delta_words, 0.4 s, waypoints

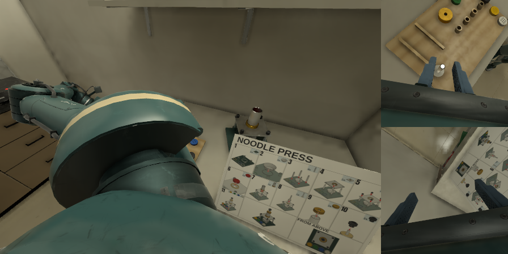R 382 229 -16, 0 100 0, -40 0 92, 110. L -368 426 529, 64 77 5, 9 -1 -100, 32. Base. Head 66 42. Camera 589, 0 66 75, 100 0 0

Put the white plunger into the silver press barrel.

R right 0 L left 1 down 48 near 1 ccw 1 B500500500
